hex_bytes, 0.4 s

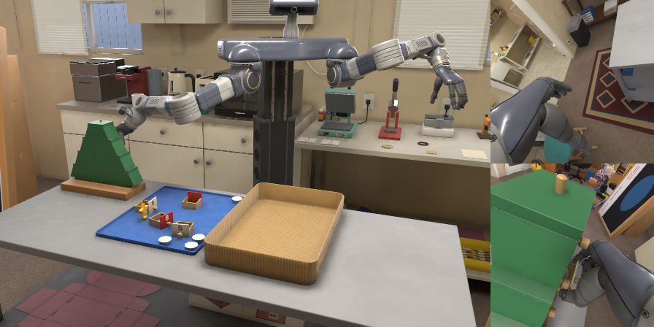R -521 507 1623, -13 94 -32, -93 0 37, 31, tips 15 15 125, 15 78 125, 6 45 63, -10 43 56, -22 41 51. L 735 293 1588, 0 100 0, -32 0 95, 96, tips 15 12 123, 21 -106 124, 4 -106 125, -13 -107 122, -28 -104 102. Base. Camera 629, 0 32 95, 100 0 0

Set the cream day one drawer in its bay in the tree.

8387FC81E800800800D64800800800800800800800800800800800800800800800800800800800800800000800800800800800800800800800800800800800800800800800800
